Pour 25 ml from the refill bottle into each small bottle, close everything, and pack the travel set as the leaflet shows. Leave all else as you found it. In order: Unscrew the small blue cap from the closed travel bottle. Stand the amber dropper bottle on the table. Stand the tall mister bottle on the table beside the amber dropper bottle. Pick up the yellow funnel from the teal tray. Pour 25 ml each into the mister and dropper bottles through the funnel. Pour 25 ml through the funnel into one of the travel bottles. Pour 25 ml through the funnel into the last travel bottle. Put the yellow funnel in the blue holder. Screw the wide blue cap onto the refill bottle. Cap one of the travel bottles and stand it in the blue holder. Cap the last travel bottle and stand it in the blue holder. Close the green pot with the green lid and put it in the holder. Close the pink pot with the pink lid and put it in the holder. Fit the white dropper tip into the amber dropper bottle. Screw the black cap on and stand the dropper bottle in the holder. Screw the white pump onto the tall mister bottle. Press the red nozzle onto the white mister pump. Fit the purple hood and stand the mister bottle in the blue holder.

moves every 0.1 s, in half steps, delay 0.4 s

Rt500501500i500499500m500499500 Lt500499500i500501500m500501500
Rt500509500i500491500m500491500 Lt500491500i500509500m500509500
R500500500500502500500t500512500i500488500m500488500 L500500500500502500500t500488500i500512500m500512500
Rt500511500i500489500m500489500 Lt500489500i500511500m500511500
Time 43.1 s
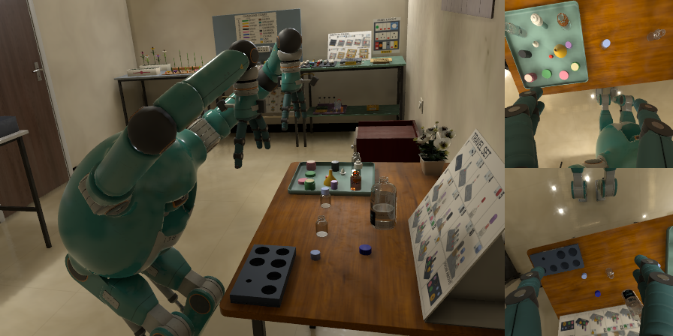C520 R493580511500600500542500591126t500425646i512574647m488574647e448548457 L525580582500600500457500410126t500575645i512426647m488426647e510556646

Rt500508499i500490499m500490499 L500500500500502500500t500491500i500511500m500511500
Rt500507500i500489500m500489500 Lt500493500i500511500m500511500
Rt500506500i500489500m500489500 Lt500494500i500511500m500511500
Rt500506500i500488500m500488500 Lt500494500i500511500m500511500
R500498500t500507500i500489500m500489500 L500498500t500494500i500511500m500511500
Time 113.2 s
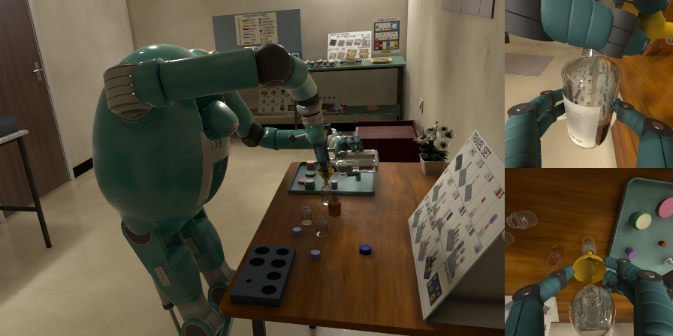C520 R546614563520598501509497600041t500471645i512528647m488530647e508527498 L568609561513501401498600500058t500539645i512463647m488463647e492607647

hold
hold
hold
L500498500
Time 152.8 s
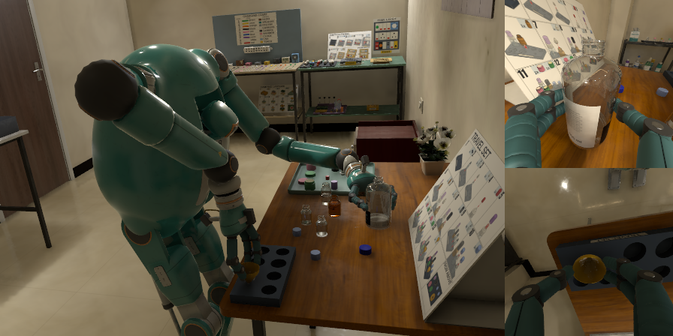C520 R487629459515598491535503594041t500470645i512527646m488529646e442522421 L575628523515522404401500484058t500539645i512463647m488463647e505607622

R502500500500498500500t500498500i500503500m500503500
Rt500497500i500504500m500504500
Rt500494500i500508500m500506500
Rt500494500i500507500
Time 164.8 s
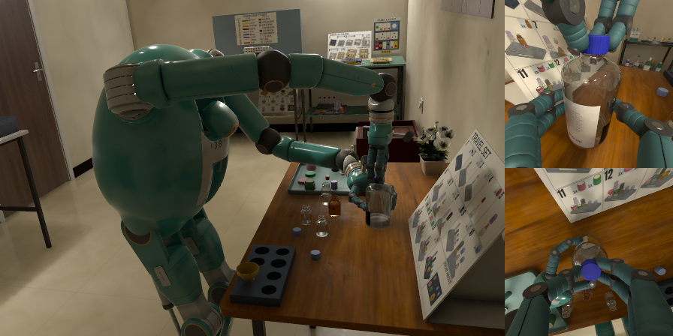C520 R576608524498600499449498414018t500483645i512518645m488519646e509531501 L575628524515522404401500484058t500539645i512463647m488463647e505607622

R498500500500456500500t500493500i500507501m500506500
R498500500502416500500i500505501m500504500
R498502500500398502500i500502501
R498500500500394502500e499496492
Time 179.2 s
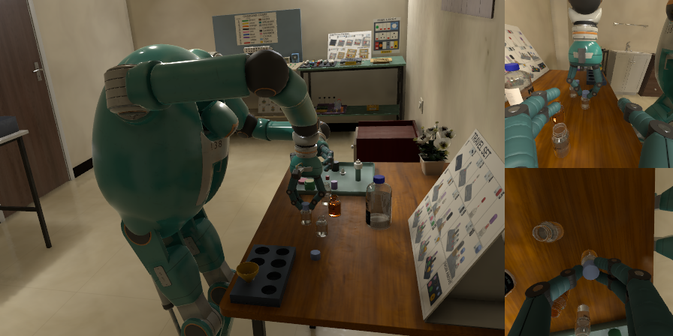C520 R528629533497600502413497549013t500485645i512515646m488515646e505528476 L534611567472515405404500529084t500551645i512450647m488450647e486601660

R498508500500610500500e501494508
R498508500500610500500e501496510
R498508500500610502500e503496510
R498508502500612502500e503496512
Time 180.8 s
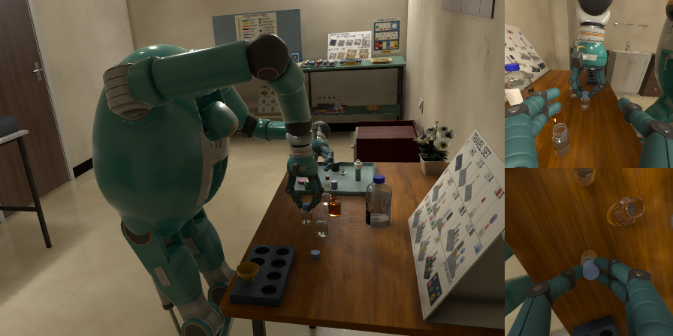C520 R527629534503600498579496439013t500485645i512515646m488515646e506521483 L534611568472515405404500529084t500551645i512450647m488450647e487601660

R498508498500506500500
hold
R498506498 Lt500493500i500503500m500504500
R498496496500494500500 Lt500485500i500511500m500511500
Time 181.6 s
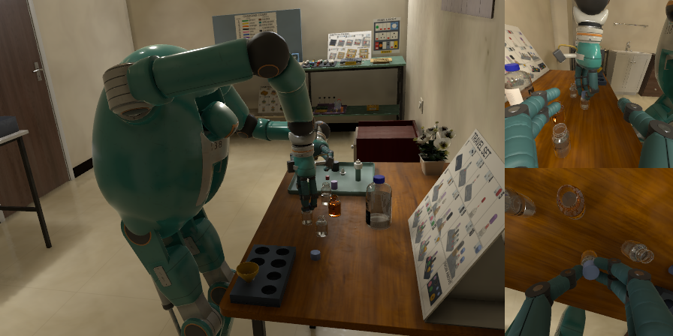C520 R528629534501600497521496402013t500485645i512515646m488515646e506520485 L534611568472515405404500529083t500550645i512451647m488451647e487602660

R491476495502400504500e491490479 L488506471t500496500i500505500m500505500
R489480495502394504500e491496477 L480514450t500495500i500503500
R489480495502390504500e493498477 L474522433t500497499i500504499m500504499
R489482495502392502500e493498479 L471532425t500492498i500508498m500508498
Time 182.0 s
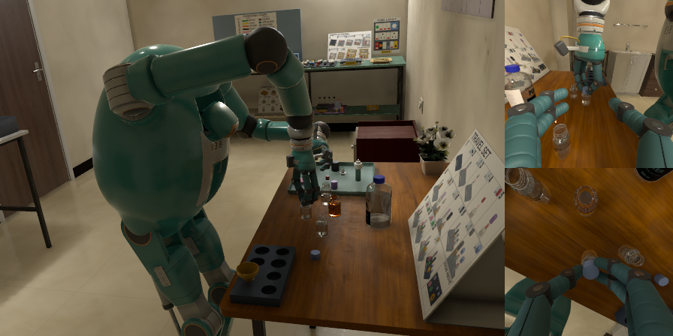C520 R527624534501600497547497412013t500485645i512515646m488515646e505517482 L534611567472515405404500529057t500538645i512463647m488464647e486602660

R489482495502394502500e493498479 L471538425t500499500i500501500m500501500
R491480495500396502500e492496481 L473536429
R491486495500404502500e494500483 L474532435
R494490497502428502500e494498487 L481520440m500498500
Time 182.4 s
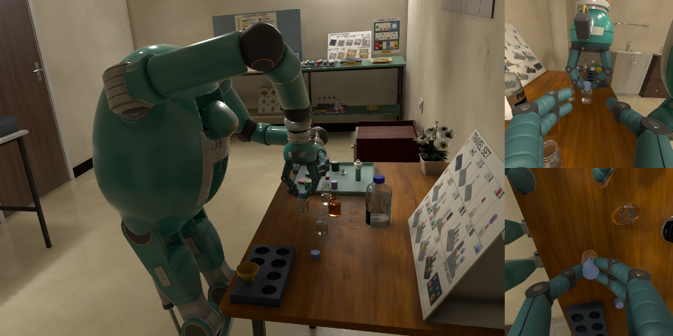C520 R525619533500600498592499462013t500485645i512515646m488515646e503515477 L531613559472515405404500529048t500534645i512468647m488468647e486605655

R494496497502454502500 L483514446502500500500
R498498500500476500500 L487508459
L491504475
L495502489
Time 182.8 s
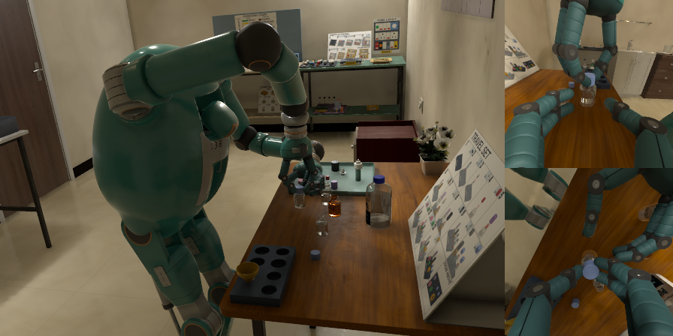C520 R523614532500600499589500546013t500485645i512515646m488515646e502514473 L525621541472514405404500529044t500531645i512470647m488470647e485610646

L500500496
hold
hold
R500500500500502498500t500525487i500480492m500478490 L499500506t500496500i500505500m500504500
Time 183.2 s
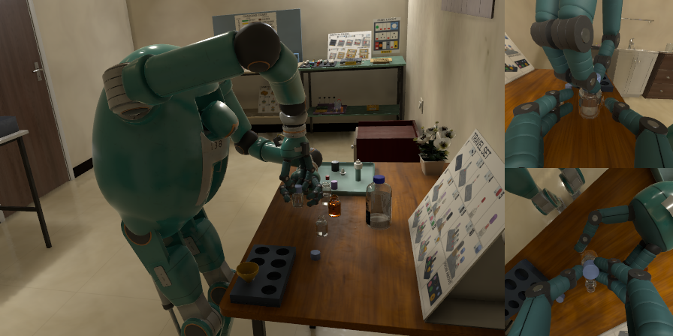C520 R522614531500600500576500565013t500485645i512515646m488515646e501515472 L522624532472515405404500529045t500532645i512470647m488469646e486612641

R498500500500502496500t500526486i500479491m500477489 L497498512t500495500m500505500
R498500500500500496500 Li500505500
Lt500495500i500505500m500505500
R500500498500498500500 Lt500495500i500505500m500505500
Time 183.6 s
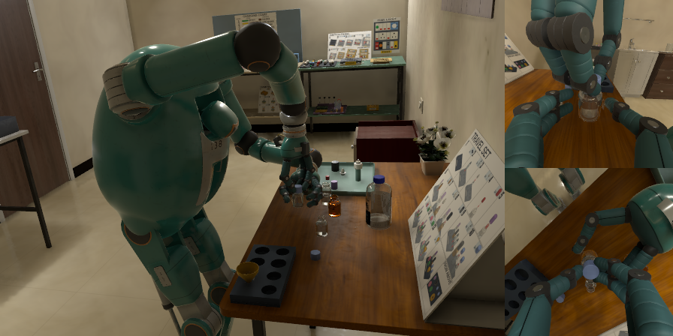C520 R522614531500600500576500565013t500485645i512515646m488515646e501515472 L522624532472515405404500529045t500532645i512470647m488469646e486612640

Li500505500
Lt500496500i500500499m500505500
R500500500500506500500 Lt500496500m500505500
R500500500500536500500 Lt500495499i500506499m500504499
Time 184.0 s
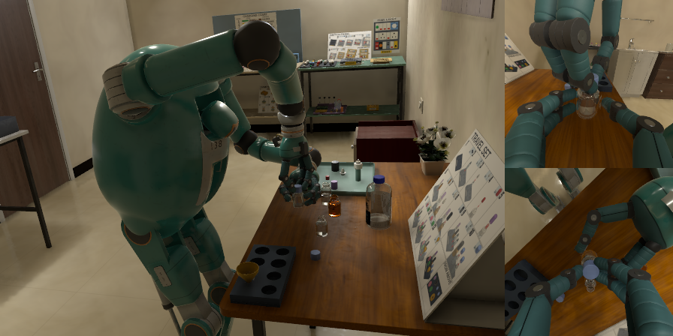C520 R522614532502600499577499564013t500485645i512515646m488515646e501514472 L521623533472515405404500529035t500527645i512475647m488474646e485612641

R500500502500566500500 Lt500484494i500515496m500512496
R500500502500580500500e501492512 Lt500475488i500523492m500521491
R500500502500582500500 Lt500472486i500524491m500523490
R500500502500582498500 Li500524491m500524491
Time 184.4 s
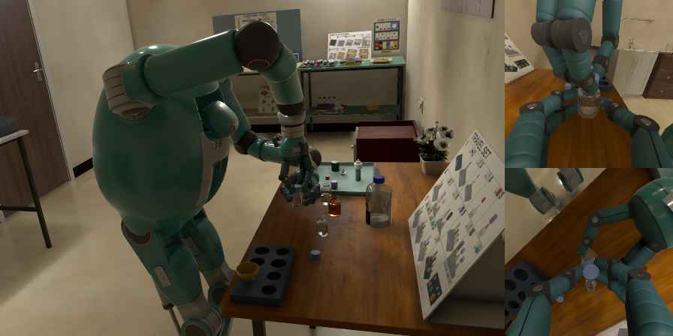C520 R522614531502600500576499564013t500485645i512515646m488515646e501514472 L521623533472515405404500529029t500523645i512476647m488478647e485612641

R500502502500582500500e503492512
R502500502500582500500
R502500502500576500500
R502498500500548500500
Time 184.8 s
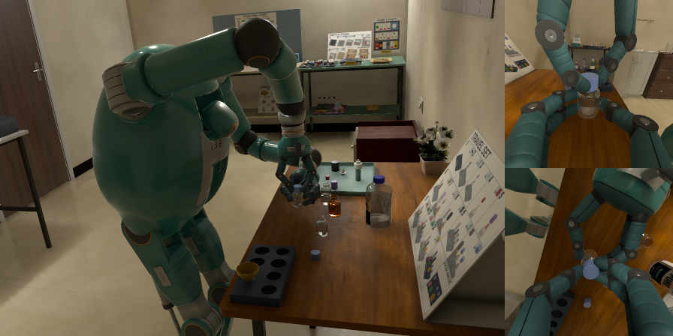C520 R522614532501600499598499521013t500485645i512515646m488515646e501513474 L521623533472515405404500529025t500520645i512478646m488479646e485612641

hold
hold
Lt500475489i500525490m500525490
R500500500498508500500
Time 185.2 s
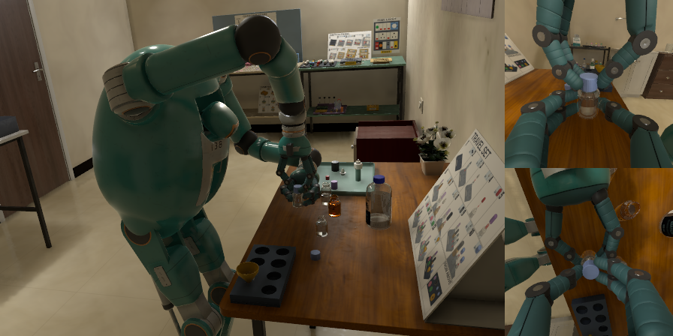C520 R522614532501600498589499455013t500485645i512515646m488515646e502511476 L521623533472515405404500529024t500520644i512478647m488478647e486612641

R500500500498542500500
R502500500500570500500e499490510
R502500500500552500500
hold
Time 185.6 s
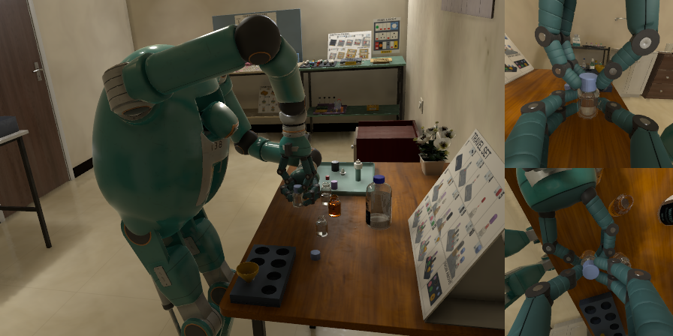C520 R522614532500600498586499448013t500485645i512515646m488515646e502511476 L521623533471515405404500529024t500519644i512478647m488478647e486612641

R500502500500504500500
R500500500
hold
Lt500481492i500520493m500519493
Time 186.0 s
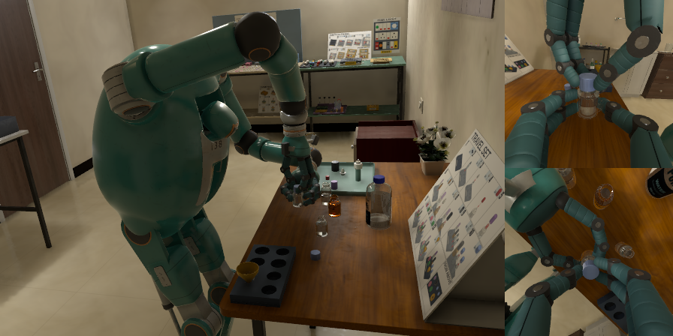C520 R522614532499600498563499422013t500485645i512515646m488515646e502510477 L521623533471515405404500529024t500519644i512478647m488478647e486612641

L500500502500498498500t500493498i500507498m500507498
R500500500500504500500 Lt500501500i500499500m500499500
R500500500500502500500 L500500500t500502500i500498500m500498500
Lt500504500i500498499m500498499
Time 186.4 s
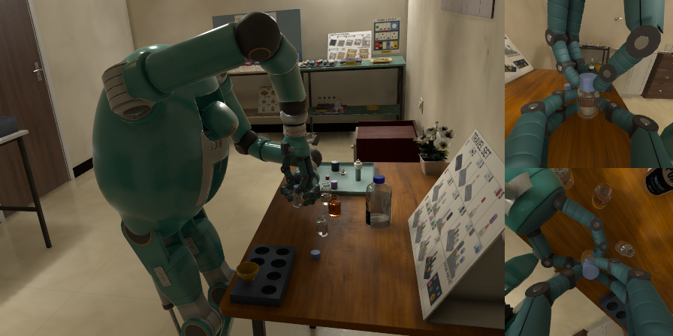C520 R522614532499600498562499421013t500485645i512515646m488515646e502510477 L521623533471515405404500529024t500519644i512478647m488478647e486612641

L500500500500500502500t500504500i500497499m500497499
R500500498 Lt500510501i500493499m500494499
R494500485500504500500 L503498508t500508501i500495500
R488500467500508500500 L506496517m500496500
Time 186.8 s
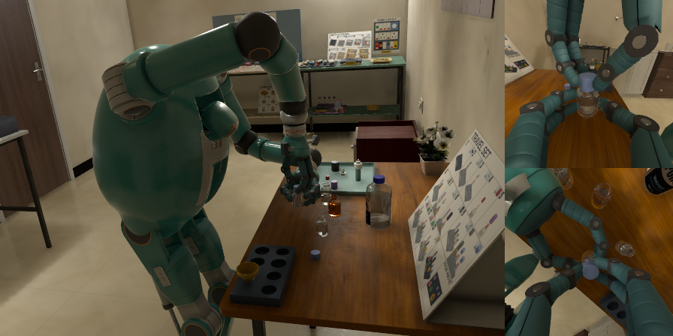C520 R522614532499600498561499421013t500485645i512515646m488515646e502510477 L521623533471515405404501529028t500521644i512475647m488476647e485612641

R481498440500516500500 L507496527
R474498417500522500500 L508496529
R470498403500526500500e455478427 L503498510
R468500399500526500500e449480426 L496502484
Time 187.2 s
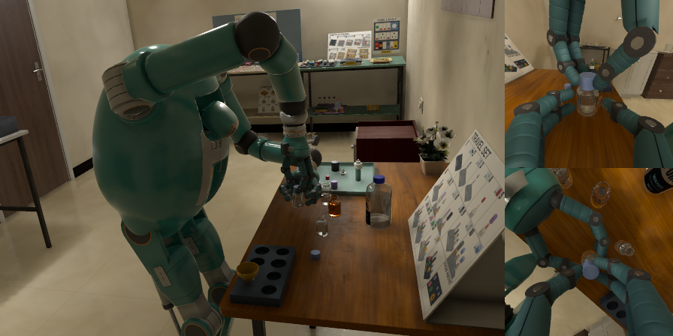C520 R522614532499600498561499421013t500485645i512515646m488515646e501510476 L521623533471515405404500529039t500527645i512471647m488472646e486612642

R468498397500526500500e443484424 L491506473
R466500397500528500500e437490425 L490506471
R468498397500528500500e428496424 L496502482
R468498397500528500500e418514419 L499500494
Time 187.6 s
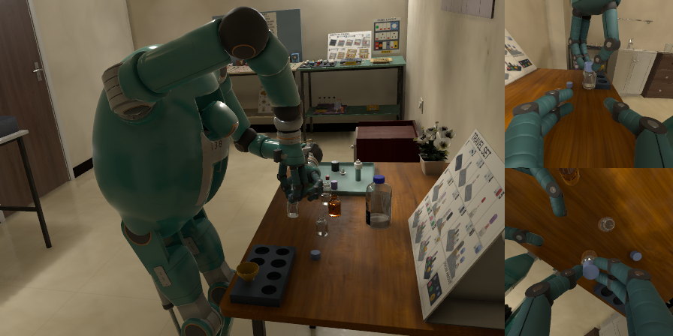C520 R517614514499600498547499412013t500485645i512515646m488515646e494506463 L523622539471515405404500529044t500531645i512469647m488470646e485611645

R467500395498528502500e412520422
R469498395498526500500e403522429
R468502397498526500500e402526437
R468504401500528500500e403526449
